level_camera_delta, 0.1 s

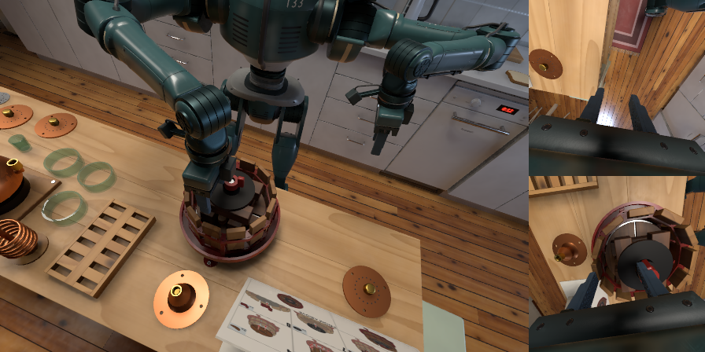R -60 440 277, 0 100 0, 26 0 97, 66. L 331 413 435, 18 98 -6, 34 0 94, 42. Base. Camera 653, 9 80 60, 99 -11 0

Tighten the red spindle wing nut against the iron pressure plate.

R509500521500484500501 L500500500 B500500500
